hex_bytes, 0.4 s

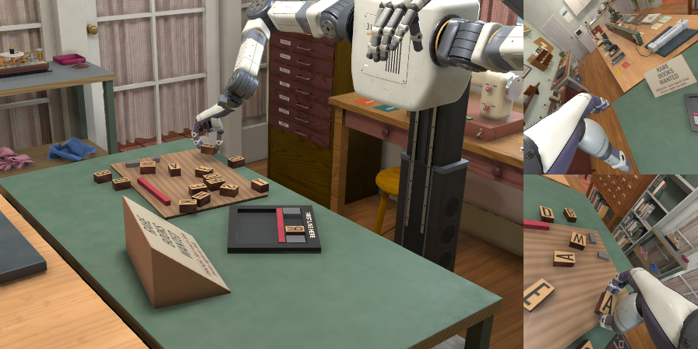R -154 682 1937, 0 100 0, -93 0 36, 40, tips 15 19 125, 23 74 125, 6 74 125, -10 41 60, -21 40 54. L 245 244 1220, 0 100 0, 80 0 60, 96, tips 15 12 123, 21 -106 124, 4 -106 125, -13 -107 122, -28 -104 102. Base. Camera 744, 0 37 93, 100 -1 0

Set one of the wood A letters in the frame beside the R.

84E79E7E68097EF715BD6800800800800800800800800800800800800800800800800800800800800800000800800800800800800800800800800800800800800800800800800
